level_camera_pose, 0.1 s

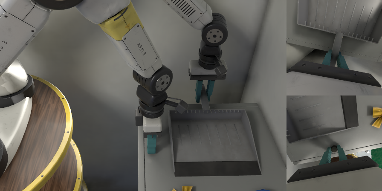R 22 709 583, 0 100 0, 2 0 -100, 26. L 201 691 773, 0 100 0, -100 0 -2, 22. Camera 725, 0 66 75, 100 0 0
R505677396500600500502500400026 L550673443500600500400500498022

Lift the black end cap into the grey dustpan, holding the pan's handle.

R506676396500600500502500400020 L550673443500600501400500498016
